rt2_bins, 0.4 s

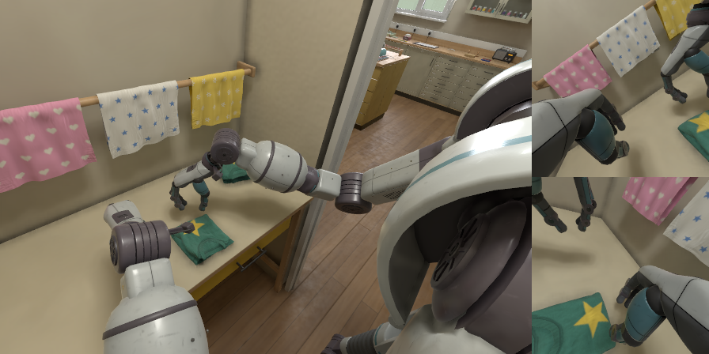R 658 53 890, -8 1 -100, 82 57 -7, 46, tips 21 25 153, 30 91 155, 6 91 155. L 616 273 957, 34 -3 -94, -93 9 -34, 23, tips 21 -37 153, 29 -80 155, 6 -80 154. Base. Camera 114 414 1526, 46 -64 -61, -75 -65 12

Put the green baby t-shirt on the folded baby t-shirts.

0 126 134 125 122 137 84 157 128 128 128 128 128 128 128 128 128 128 128 128 128 128 128 207 128 128 128 128 128 128 128 128 128 128 128 128
